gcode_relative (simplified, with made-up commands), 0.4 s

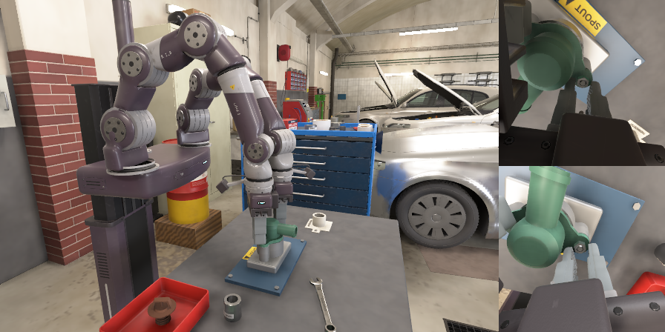R 397 -184 95, -1 0 -100, 34 -94 0, 18. L 433 -85 95, 0 0 -100, -35 94 0, 18. Base. Camera 545 -829 433, -25 94 -23, 97 25 -2

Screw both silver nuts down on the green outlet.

T1 G91 G1 X2.6 Y-2.8 Z0.1 A0.2 B0.0 C18.1 S18.0
T2 G91 G1 X-2.3 Y2.7 Z0.2 A-0.2 B-0.2 C18.3 S18.0
